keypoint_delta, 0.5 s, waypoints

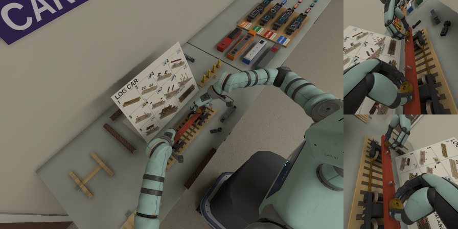R 99 775 458, -7 100 -2, -98 -8 -21, 17, tips 11 23 104, 19 53 105, 5 54 104. L -32 777 308, 1 100 9, -23 9 -97, 17, tips 13 -25 104, 20 -55 105, 6 -53 104. Base. Camera 1711, -4 87 49, 100 4 0

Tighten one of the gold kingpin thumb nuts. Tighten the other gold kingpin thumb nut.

R496502491484499495524501541t505514496i499496499m500496499 L493502508501499516527501460t501486496i499506498m500505498 B500500500
